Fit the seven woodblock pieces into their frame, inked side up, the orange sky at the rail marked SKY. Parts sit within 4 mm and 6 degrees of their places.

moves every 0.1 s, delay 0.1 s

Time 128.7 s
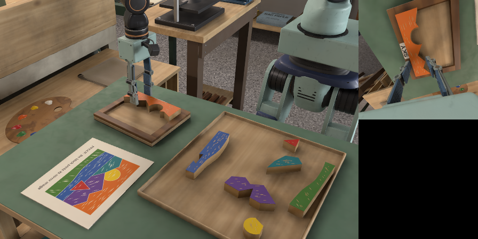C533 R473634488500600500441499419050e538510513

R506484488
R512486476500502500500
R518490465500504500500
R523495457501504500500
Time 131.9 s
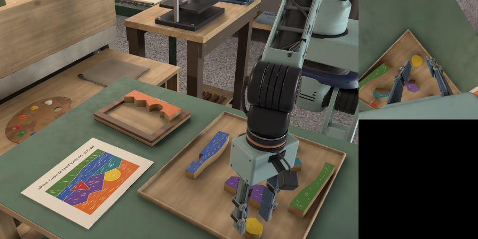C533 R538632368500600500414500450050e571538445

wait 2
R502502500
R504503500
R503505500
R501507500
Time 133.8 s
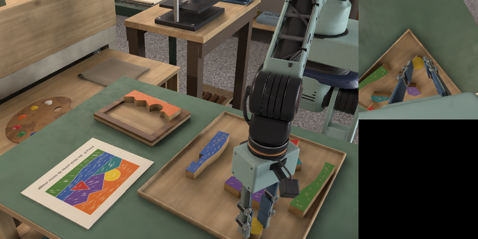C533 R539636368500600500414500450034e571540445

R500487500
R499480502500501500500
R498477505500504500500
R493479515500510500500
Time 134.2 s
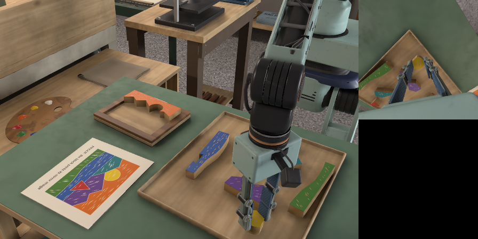C533 R538629369500600500412500452034e571534446

R487484526500516500500
R481491538500522499500e496466518
R477497546501528499500
R475500549501530500500
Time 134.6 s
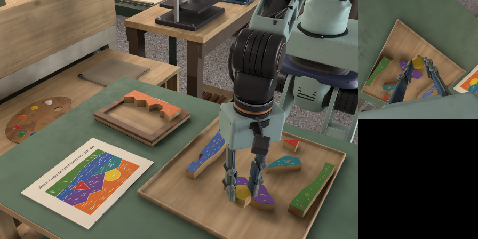C533 R531625384500600500401500483034e570519454

R475500549501530500500
R476499549501530500500
R475499549501531500500
R475500550501531500500
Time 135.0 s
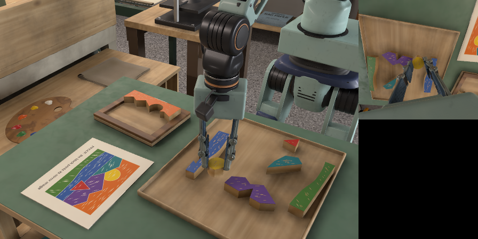C533 R518624408500600500406500535034e567509463

R475500550500530500500
R475499549500530500500
R475499550501531500500
R475500550501531499500
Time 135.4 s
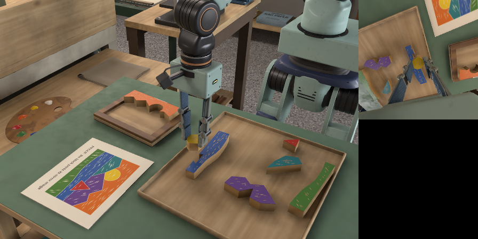C533 R508624427500600500428501569034e565504471

R475500550500531500500
R475500549500530500500
R475500549501530500500
R475500550501531500500
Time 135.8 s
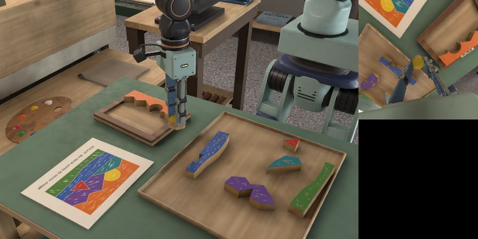C533 R497624449501600499467501594034e560502478

R475501550501530500500
R477503546500528500500
R480505540500525500500
R486507529501518501500
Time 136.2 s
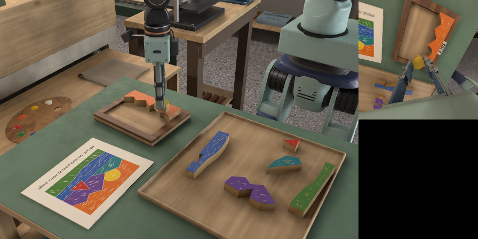C533 R486626471501600499513501599034e555503483

R491507517501511501500
R496505507
R499503502500501500500
hold
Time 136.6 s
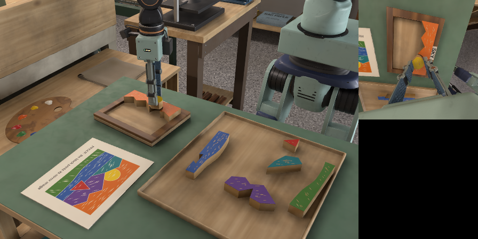C533 R484628474500600499520501598034e553505484

hold
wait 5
R499501500
R499503500
R499504500
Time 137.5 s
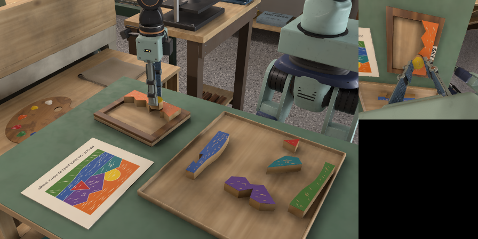C533 R484628474500600499520501598034e552505484

R499504499
R500504499
R500505500
R500505500
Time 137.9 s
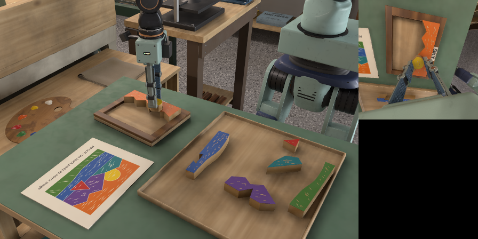C533 R484630473500600499520501598034e552506483

R500505500
R500505500
R500506500
R500505500
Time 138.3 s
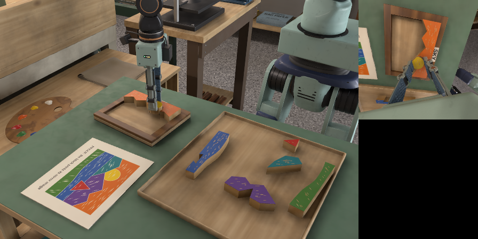C533 R484633473500600499520501598034e551507483

hold
hold
R500500500499499500515
R500500500499499500508
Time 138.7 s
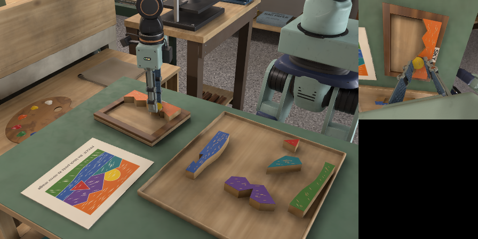C533 R484633473500600499519501598034e551507483

R500501500500500500500
hold
R500499500
R500496501
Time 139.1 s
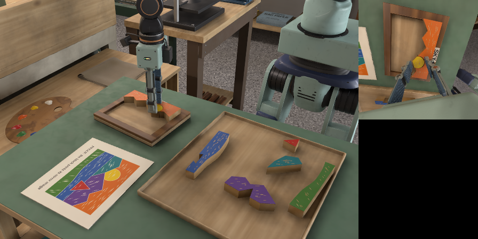C533 R484633473500600499519501598042e551507483

R501492499
R504488497500499500500
R513488490500496500500
R524490482500492500500
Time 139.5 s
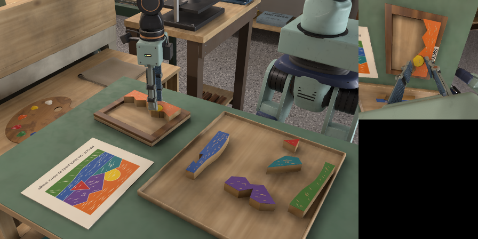C533 R485629473500600499518501598042e554504483

R533493475500489500500
R539497470500487500500
R542499469500487499500
R543500467501486499500
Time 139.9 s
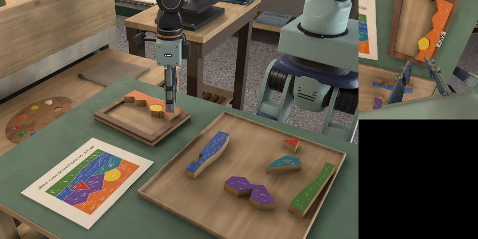C533 R501627461500600499501501600042e564498480

R544500467500486500500e526491487
R544500468500486500500e525492489
R543500468500486500500
R543500468500486499500
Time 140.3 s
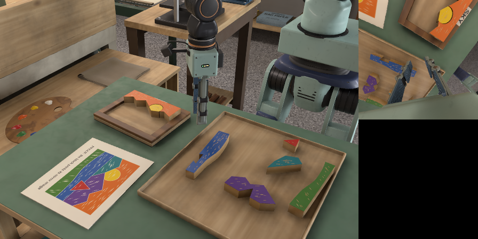C533 R520627447500600499480501598042e575494476

R543500467500486499500
R542500468500486500500
R543501468500486500500
R544500468500486499500
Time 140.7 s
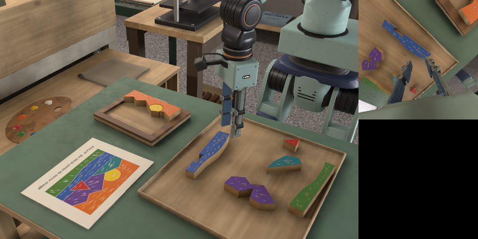C533 R539627433500600500459500591042e584492472

R542500468500487499500
R543500467500486500500
R543500468500486500500
R543500468500486500500
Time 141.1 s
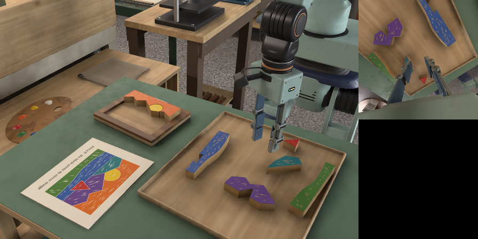C533 R558627419500600500441500581042e593493467

R542502468500487499500
R542506469499487499500
R534509474499489500500
R525511482500492500500
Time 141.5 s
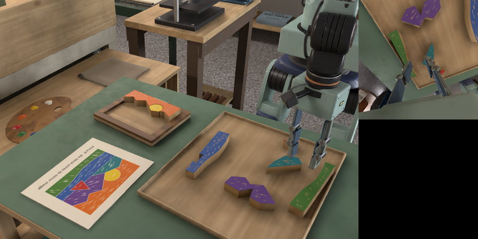C533 R576629406501600500426500567042e599497461

R515510488500495499500
R506506495
R501502499499499500500
hold
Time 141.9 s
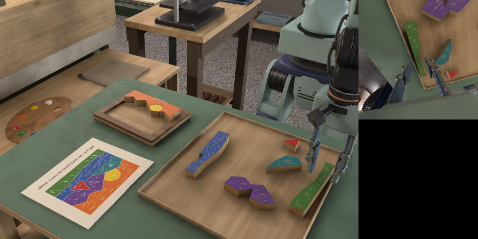C533 R582632402501600500422500562042e601499459

R500500500
hold
hold
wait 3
R500507501500501500490
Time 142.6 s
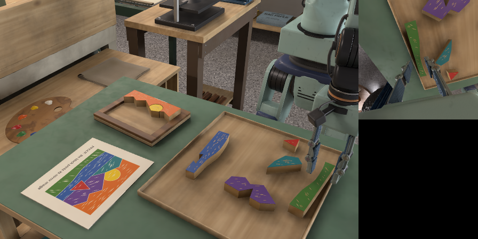C533 R582632402501600500422500562042e601499459

R500513501
R500514501500500500500
R500510500
R500506500
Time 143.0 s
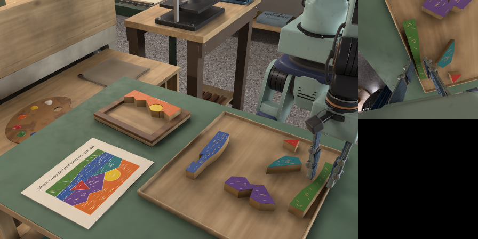C533 R582638402500600500422500562032e600502456

R500502500
hold
hold
R500500500500500500468
hold
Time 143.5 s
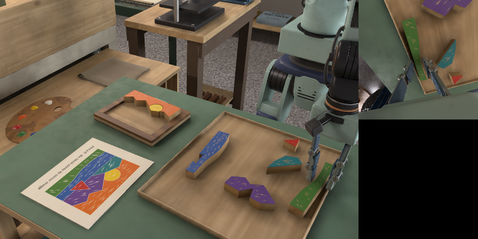C533 R582638402500600500422500562032e600502456

hold
hold
hold
hold
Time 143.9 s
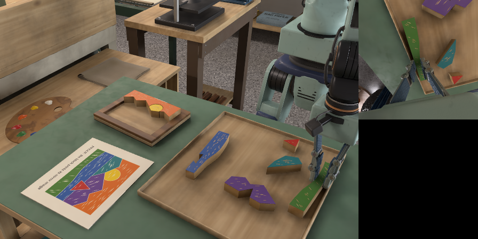C533 R582638402500600500422500562017e600502456

R500499500
R500494500
R500487500
R499480501500501500500
